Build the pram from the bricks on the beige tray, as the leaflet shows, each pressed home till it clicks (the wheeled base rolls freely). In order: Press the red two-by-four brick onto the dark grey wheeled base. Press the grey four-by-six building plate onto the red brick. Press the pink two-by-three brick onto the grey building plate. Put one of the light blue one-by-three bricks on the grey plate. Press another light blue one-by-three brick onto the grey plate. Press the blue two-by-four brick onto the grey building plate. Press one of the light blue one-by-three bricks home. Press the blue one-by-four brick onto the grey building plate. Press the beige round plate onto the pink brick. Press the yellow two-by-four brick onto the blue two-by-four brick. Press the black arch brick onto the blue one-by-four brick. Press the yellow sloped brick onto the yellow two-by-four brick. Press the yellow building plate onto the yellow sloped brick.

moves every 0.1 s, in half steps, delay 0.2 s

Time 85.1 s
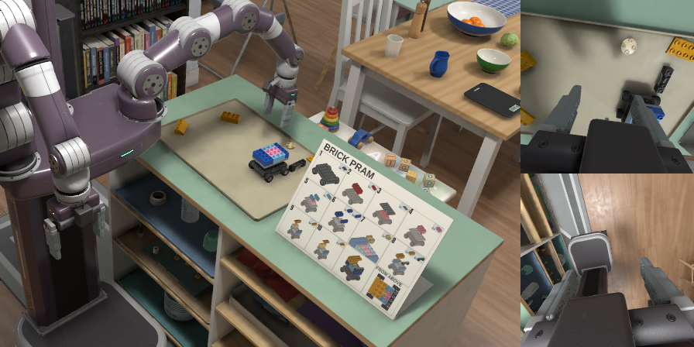C539 R431762499501600499429500430094e403655537 L546797694492600494563500422076e513699667

hold
L504506514
hold
hold
hold
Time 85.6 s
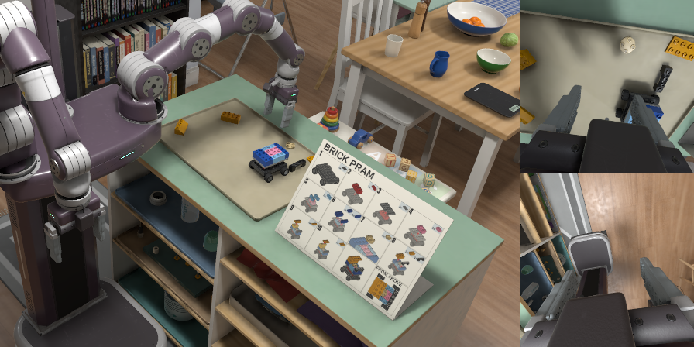C539 R431762497501600499428500430094e403655537 L546797692492600494563500422076e513700667

R502502501 L516514504502500499480
L529532509503502497500
L552554515504504493500
L570570521506504490500
L572578520508504490500
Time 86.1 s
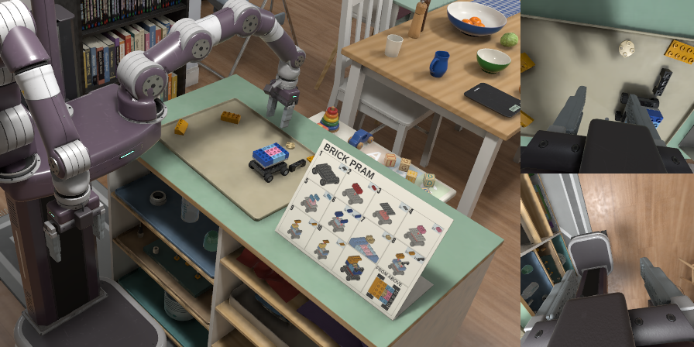C539 R431762497501600499428500430094e402655537 L549800693494600496562501421056e515706667

L564574516508504492500
L545556513
L525538510503502495500
L515520510
hold
